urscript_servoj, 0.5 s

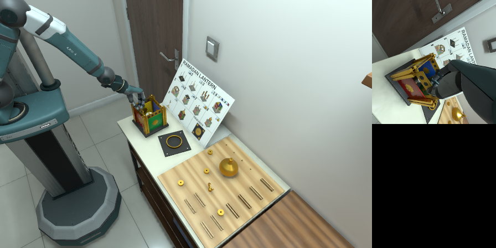R joints -78 27 121 -6 -31, 171 509 164, 32 2 -95, -22 97 -6, 0, tips 15 40 124, 24 54 125, 7 53 126. Torso joints 738. Base. Camera 996 275 943, -58 36 -73, 50 86 3
servoj([-1.3657, 0.4799, 2.1097, -0.1060, -0.5496])
rq_move(255)
set_thumb([0.015, 0.040, 0.124])
set_index([0.024, 0.054, 0.125])
set_middle([0.007, 0.053, 0.126])
set_torso([0.738])
set_base([0.000, 0.000, 0.0000])

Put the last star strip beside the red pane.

servoj([-1.3627, 0.5242, 1.9910, 0.1094, -0.5476])
set_thumb([0.015, 0.050, 0.121])
set_index([0.023, 0.049, 0.123])
set_middle([0.006, 0.046, 0.122])
set_base([0.000, 0.000, -0.0004])
